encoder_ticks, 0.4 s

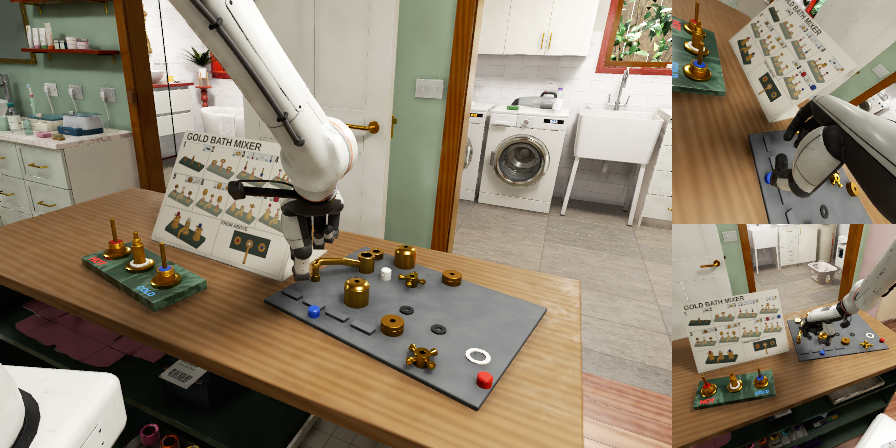R joints 43 19 122 60 41 -126, 525 -252 93, 7 1 -100, 97 22 7, 16, tips 24 41 154, 25 93 156, 9 62 106, -14 57 94, -30 55 84. Torso joints 547. Base. Camera -191 -369 464, 93 6 -36, 8 -100 2
2543,2268,3431,2734,2513,615,16,24,41,154,25,93,156,9,62,106,-14,57,94,-30,55,84,547,0,0,2048

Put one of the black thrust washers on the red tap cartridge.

2644,2357,3299,2608,2583,635,15,24,41,154,25,93,156,9,62,105,-14,57,94,-30,55,84,547,0,0,2048
